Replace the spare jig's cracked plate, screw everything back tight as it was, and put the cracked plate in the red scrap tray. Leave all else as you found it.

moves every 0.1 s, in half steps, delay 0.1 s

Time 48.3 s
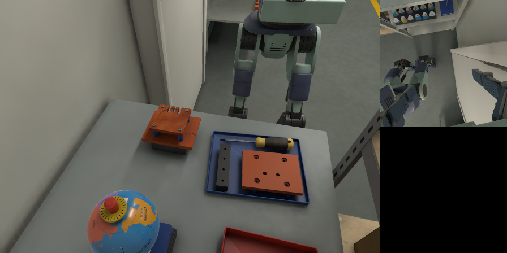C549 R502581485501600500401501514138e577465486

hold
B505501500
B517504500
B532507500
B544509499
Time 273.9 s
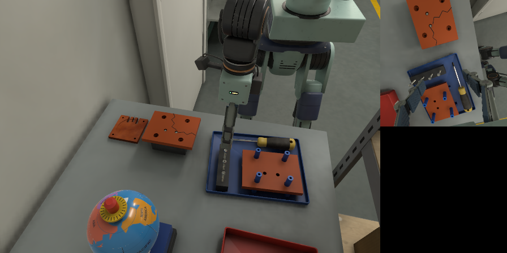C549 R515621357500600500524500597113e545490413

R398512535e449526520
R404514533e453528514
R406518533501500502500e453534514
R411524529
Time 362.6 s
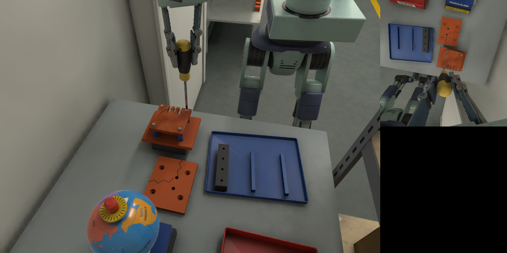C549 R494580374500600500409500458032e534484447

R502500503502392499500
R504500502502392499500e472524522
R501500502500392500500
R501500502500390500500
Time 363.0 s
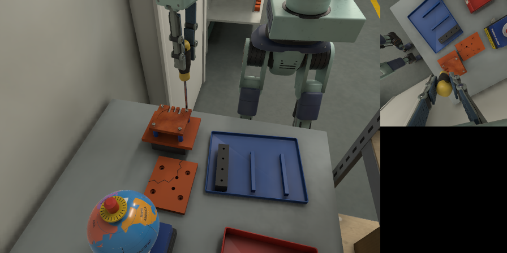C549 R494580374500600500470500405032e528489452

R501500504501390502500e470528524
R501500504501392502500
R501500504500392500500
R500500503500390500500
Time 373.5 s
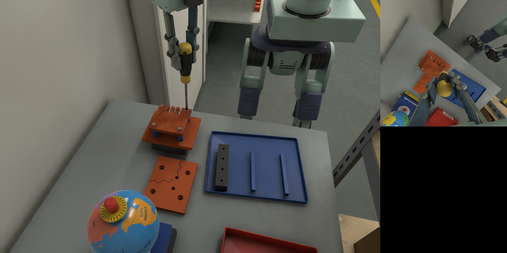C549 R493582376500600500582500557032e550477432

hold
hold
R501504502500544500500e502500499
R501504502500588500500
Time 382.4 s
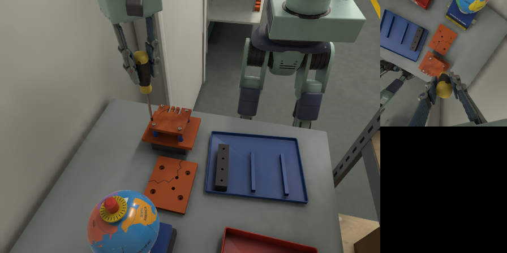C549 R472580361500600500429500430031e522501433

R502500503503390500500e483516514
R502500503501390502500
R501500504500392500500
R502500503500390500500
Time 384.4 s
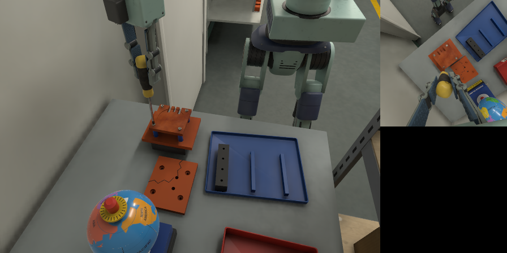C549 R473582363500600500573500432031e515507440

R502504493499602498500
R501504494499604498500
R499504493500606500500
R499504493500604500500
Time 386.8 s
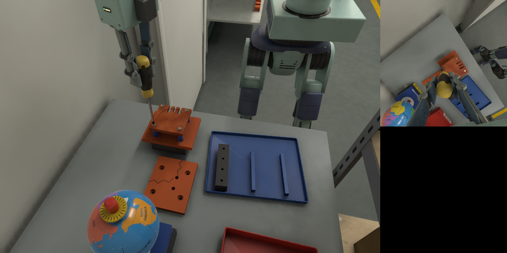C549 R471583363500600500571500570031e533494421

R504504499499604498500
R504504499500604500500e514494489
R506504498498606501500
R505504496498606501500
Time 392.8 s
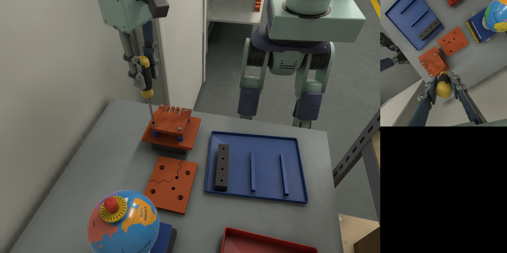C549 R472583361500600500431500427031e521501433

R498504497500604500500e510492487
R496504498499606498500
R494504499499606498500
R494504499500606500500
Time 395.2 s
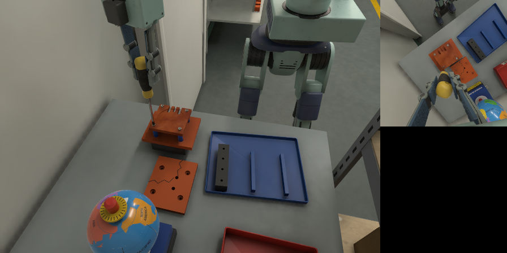C549 R472583363500600500580500440031e540492414

R497490500500446500500
R497494502500408500500e483500521
R494498502500392500500
R494500502500394500500
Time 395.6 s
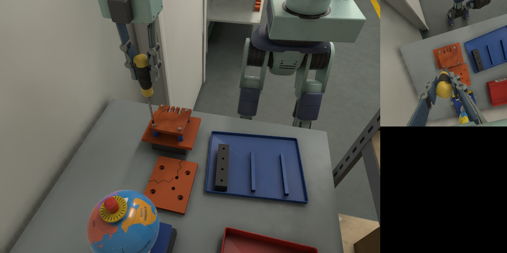C549 R471581363500600500600500495031e537492418

R497500500501392502500
R496498498501390502500
R496498498503390500500e478510517
R496500495502390499500
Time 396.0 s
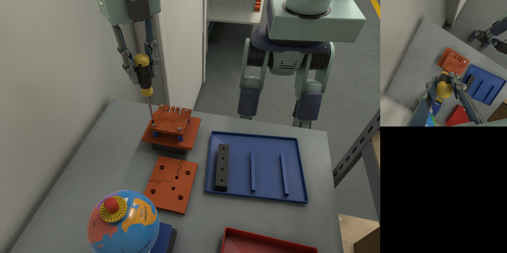C549 R471581363500600500571500571031e534494421

R496500495500392500500
R499500496500392500500
R499500496500390500500
R501500494500392500500
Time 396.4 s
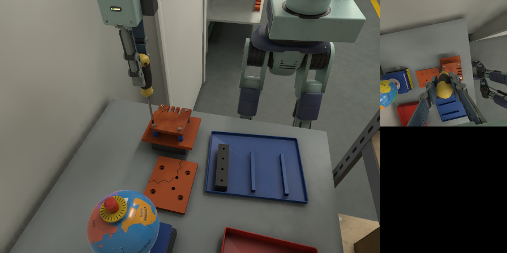C549 R470581361500600500495500600031e530495424

R502500496501392502500e482510516
R502500496501392502500
R503500498500392500500
R505500496502392499500
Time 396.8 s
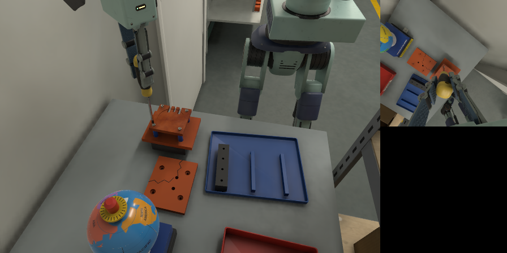C549 R471581360500600500422500563031e527497427

R504500499503392500500
R504500499501392502500e485508517
R506498501500392500500
R504500502500392500500
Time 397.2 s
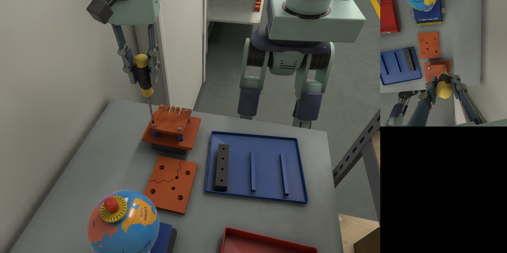C549 R472581360500600500401500485031e524499430

R504500502500390500500
R504500502501390502500e484510515
R505500503501390502500
R504500505502390499500
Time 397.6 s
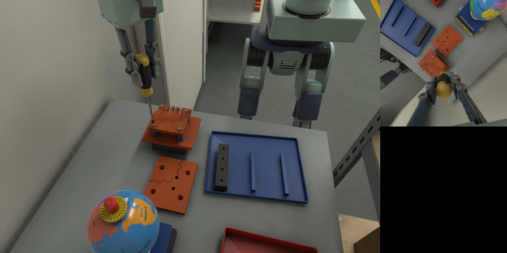C549 R473581361500600500445500416031e521501434

R501498504502392499500e484518518
R501500504501392502500
R499502506501390502500
R499500506500392500500
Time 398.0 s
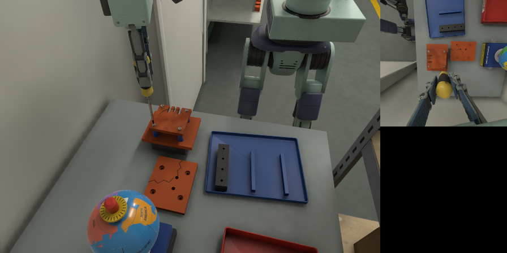C549 R473581362500600500526500403031e518504437

R498500504500392500500e482520512
R498500504500398500500
R498500501500438500500
R500498500500478500500
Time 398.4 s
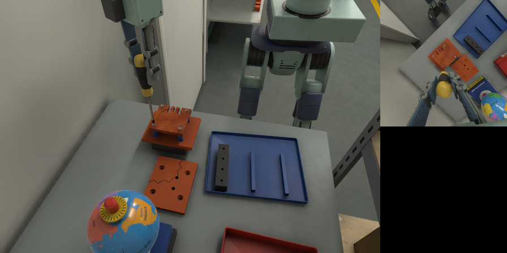C549 R472581363500600500581500441031e515508439

hold
R500500500
hold
R500502500
R500506500
R500510500
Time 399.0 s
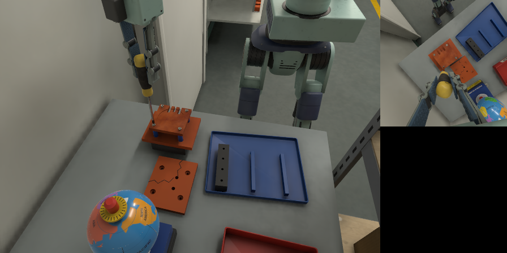C549 R473582362500600500582500442031e515508439

R500510500500506500500
R502506499500542500500
R503504498500582500500e509490493
R503504495500600500500
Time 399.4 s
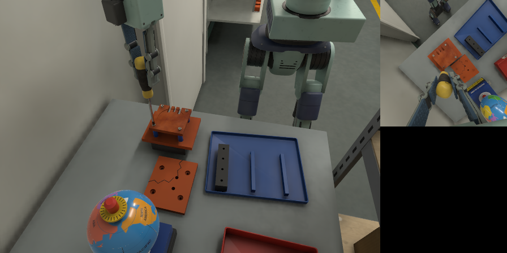C549 R473583362500600500567500425031e516507439

R502504496499604498500
R501504494499604498500
R501504494499606498500
R499504493500606500500e510490484
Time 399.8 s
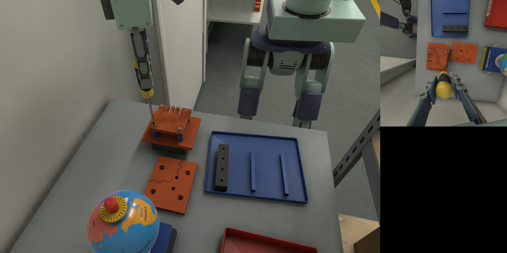C549 R473583362500600500494500400031e519503435

R499504493500604500500
R496504495499604498500
R498504497499604498500
R498504497499604498500
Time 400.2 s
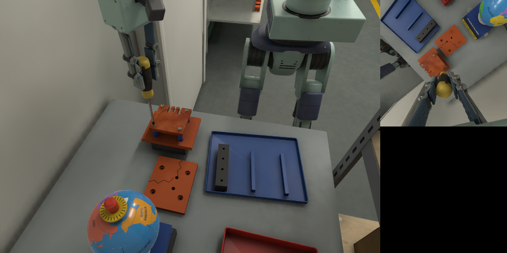C549 R472583361500600500425500434031e522501432

R498504497500604500500
R496504498500604500500e510494487
R496504498499604498500
R496504501499604498500
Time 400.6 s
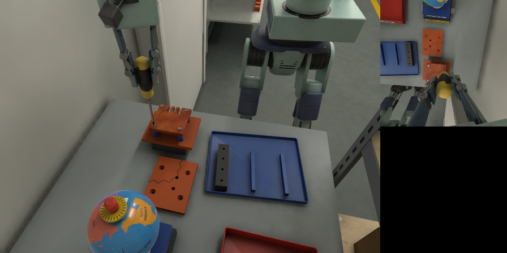C549 R472583360500600500400500508031e525499429

R496504501499606498500
R498504501500604500500
R498504501500604500500
R500504503500602500500e511494491
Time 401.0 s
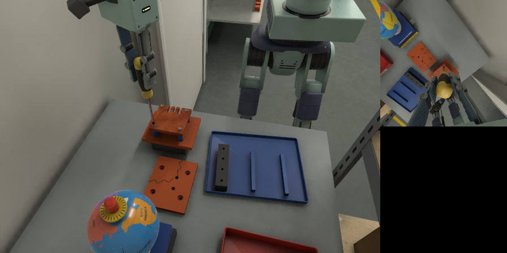C549 R470583361500600500436500577031e528497425

R498504504499604498500
R498504504499606498500
R501504502500602500500
R504504502500604500500
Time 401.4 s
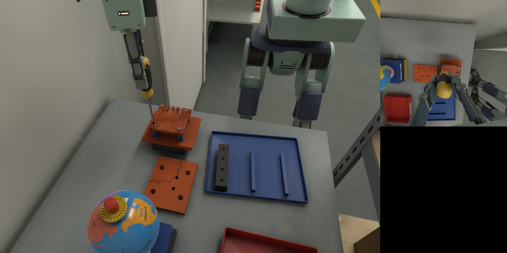C549 R470583362501600500510500600031e531496422

R502504503498606501500
R502504503497606500500e514492492
R504504502499604498500
R504504499500604500500
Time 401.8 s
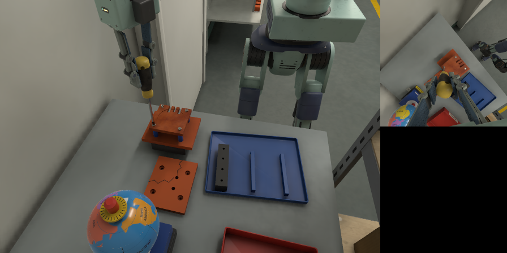C549 R471583363500600500578500562031e534494420

R506504498500604500500
R506504498500604500500
R504504499498604501500e514494489
R506504498498604501500
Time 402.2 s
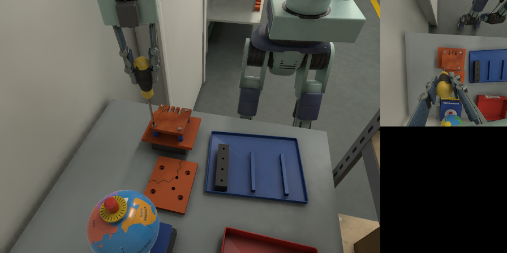C549 R472583363500600500599500488031e538493416

R504502499499596498500
R502496499499550498500
R500488500500500500500
R500488500501446502500
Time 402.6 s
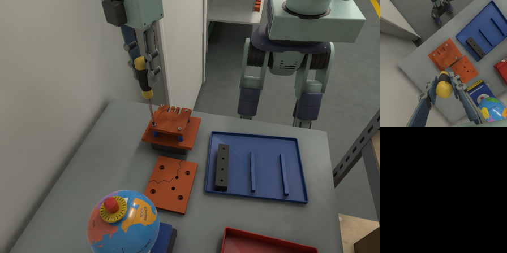C549 R472583363500600500581500441031e540492415

R496494501501408502500
R494500502500392500500
R496500501502392499500e478504520
R494500499500392500500
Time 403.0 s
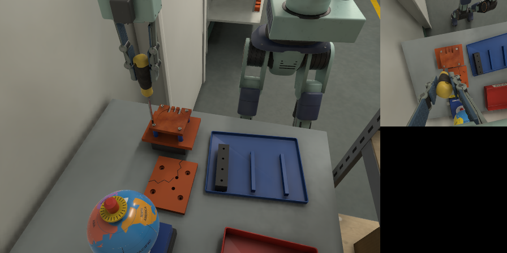C549 R471582363500600500600500505031e537492418

R495500497500392500500
R496498498500392500500
R498498497501390502500
R498500497501392502500e481510515
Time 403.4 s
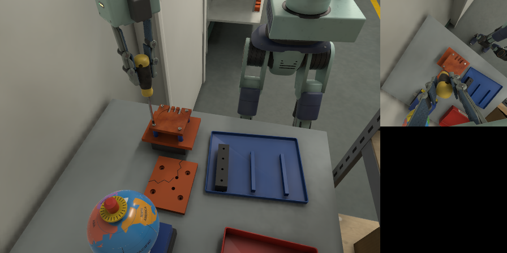C549 R470581362500600500563500578031e533494421

R499500496501392502500
R499500496500390500500
R501500494502392499500
R502500496503390500500
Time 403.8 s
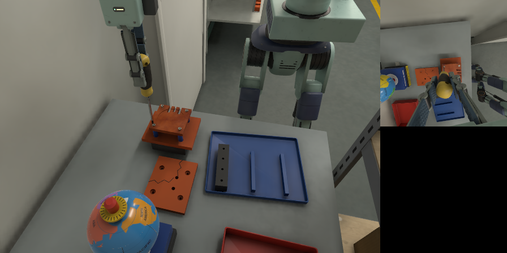C549 R470581361500600500486500599031e530496424

R502500496501390502500e482510516
R503498498500390500500
R503500498500390500500
R505500496500392500500
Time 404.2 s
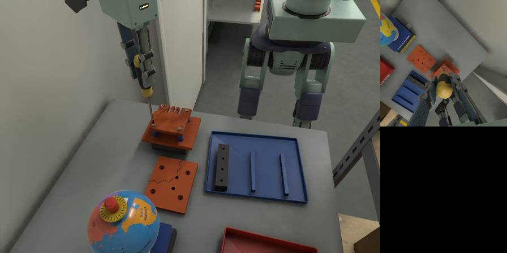C549 R471581361500600500417500555031e526498427

R506500498503388500500
R506500501503388500500
R506500501500390500500e482510519
R505500503500390500500
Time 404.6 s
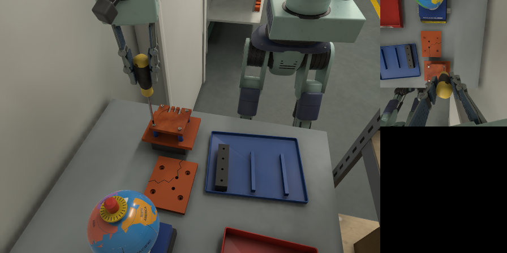C549 R472581360500600500403500475031e523500430

R504500505500390500500
R502500503500392500500
R502500503501390502500e482514516
R502500506501390502500
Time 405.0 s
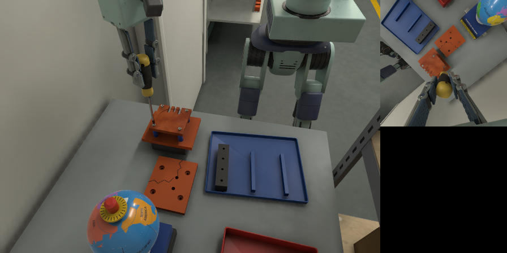C549 R473581361500600500453500412031e520502434

R502500506501388502500
R501500504502390499500
R498498504502390499500e482522512
R495500504500392500500
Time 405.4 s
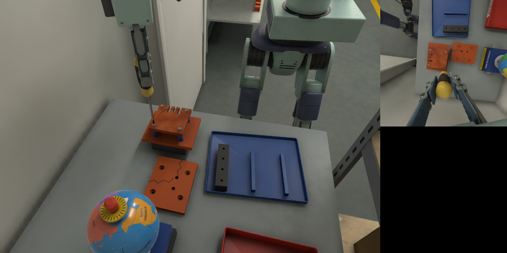C549 R473581362500600500535500406031e517505437

R497500505501398502500
R500500503501438502500
R500500500500476500500
R500500500
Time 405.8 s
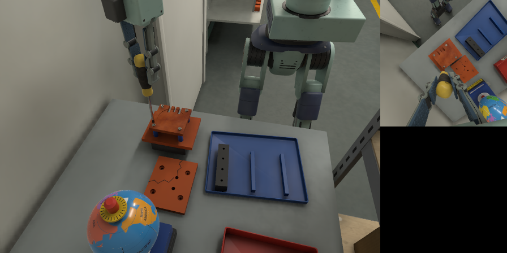C549 R473581363500600500582500442031e515507439

hold
hold
R500504500
R500508500
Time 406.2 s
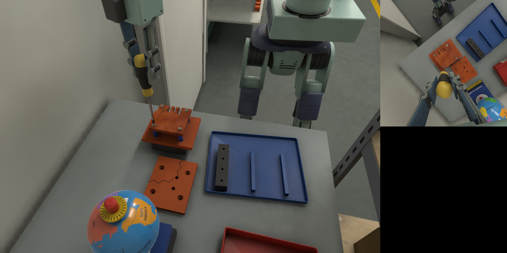C549 R472582363500600500582500443031e515508439

R500510500
R500508500500508500500
R502506499500544500500e500500497
R502504496500584500500
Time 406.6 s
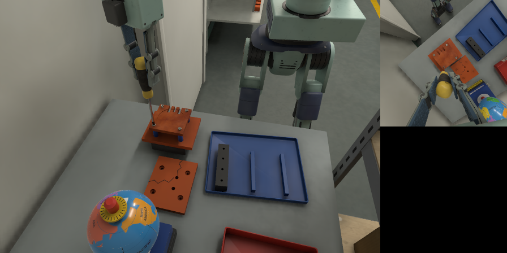C549 R473583362500600500573500431031e515508439

R502504496500602500500
R502504496500604500500
R501504494500604500500
R501504494500606500500e512490486
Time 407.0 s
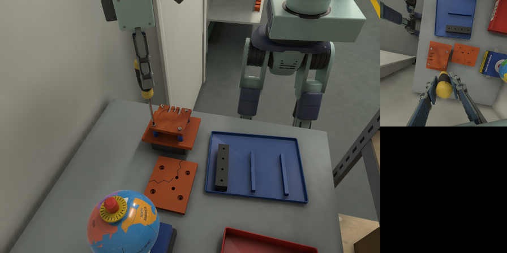C549 R473583362500600500503500400031e518504436

R499504496500606500500
R496504495499606498500
R496504495499608498500
R498504494500608500500
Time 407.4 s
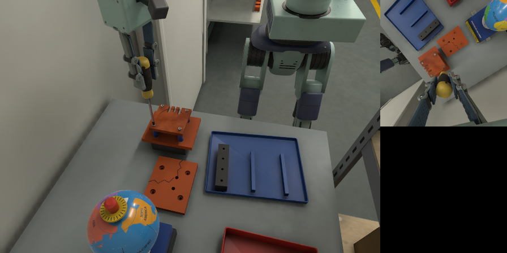C549 R472583361501600500431500428031e521502432

R498504497500608500500
R496504498500608500500e510494487
R496504498500608500500
R496504498500606500500
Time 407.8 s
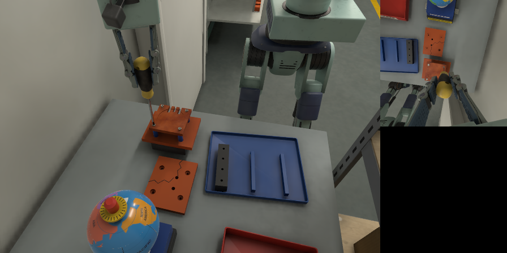C549 R471583360500600500400500501031e524500429

R496504501500606500500
R497504502498608501500
R497504502498608501500
R497504502500604500500e510494490
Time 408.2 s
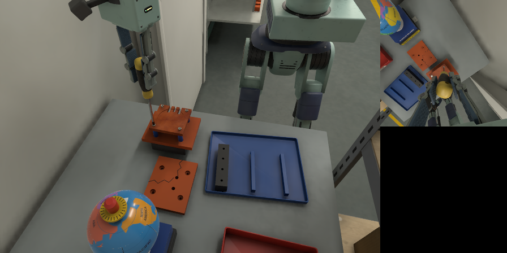C549 R471583361500600500431500572031e528497426

R497504502499608498500
R498504504499600498500
R500504500500562500500
R502504499501522502500
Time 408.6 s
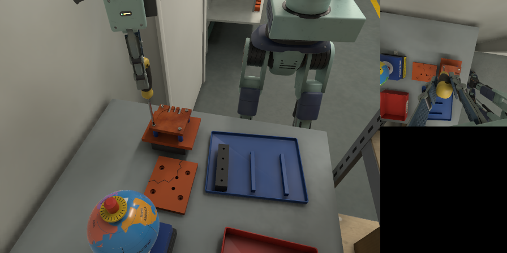C549 R470583361500600500489500599031e529496423

hold
hold
R498504501499532498500
R500504503499564498500
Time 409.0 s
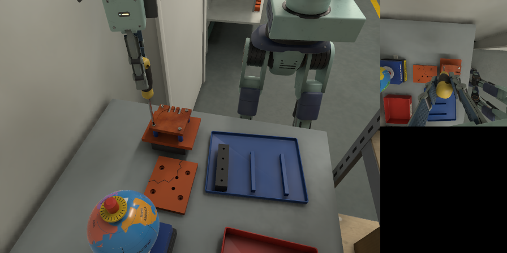C549 R470583362500600500500500600031e530496423

R501504502500576500500
R503504500500572500500
R503504500500546500500
hold
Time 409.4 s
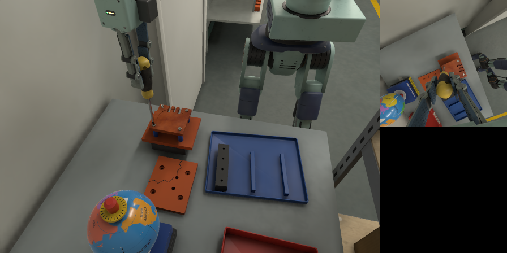C549 R470583362500600500544500590031e532495421

hold
R499496498500496500500
R499488498500486500500
R501482502500478500500
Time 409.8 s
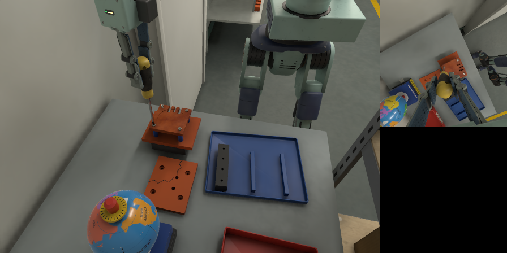C549 R470582362500600500541500591031e532494421

R503482508500468500500e498494517
R506484518500448500500e498488527
R508486529500426500500e501482537
R511488537500418500500
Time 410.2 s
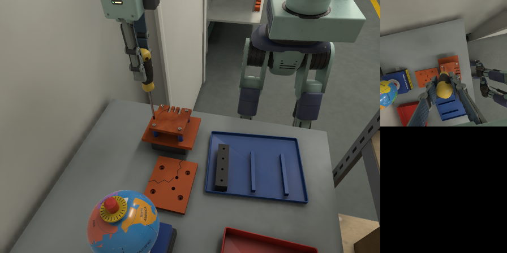C549 R471579366500600500502500600031e533492427

R511492540502416499500
R512498541503414500500
R513502538503414500500
R510504533502422499500
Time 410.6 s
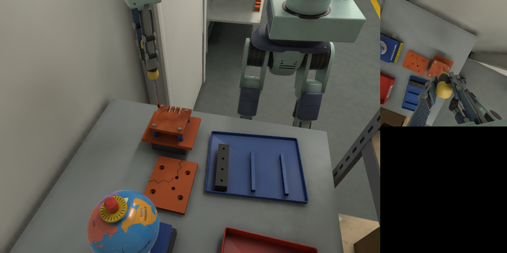C549 R474578374500600500441500581031e534487435

R507508525502434499500e495496532
R504510515500456500500
R502510506500476500500
hold
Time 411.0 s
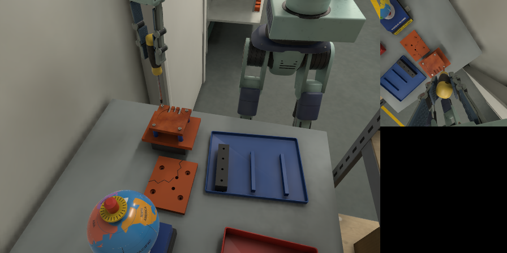C549 R475580378500600500416500555031e533486440

hold
R500500500500500500500
hold
R500502500
R500504500
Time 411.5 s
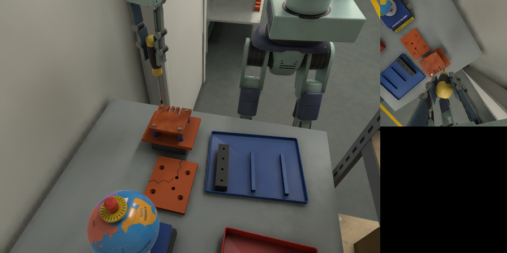C549 R475580378500600500416500554031e533487440

R500508500
R500512500
R500512500500506500500
R498506501500544500500
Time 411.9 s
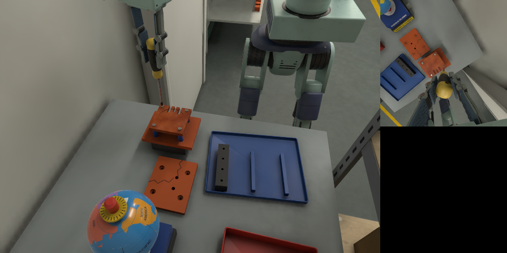C549 R475582378500600500417500556031e532487440

R498504504500588500500
R497504505500606500500
R497504505500608500500e513494484
R499504506500608500500
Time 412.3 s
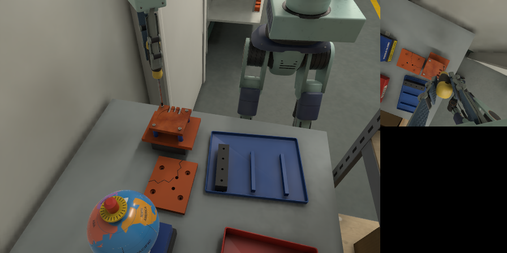C549 R475582379500600500474500597031e536486436

R499504506500612500500
R502504506500610500500
R502504506500610500500
R504504505500612500500e514494486
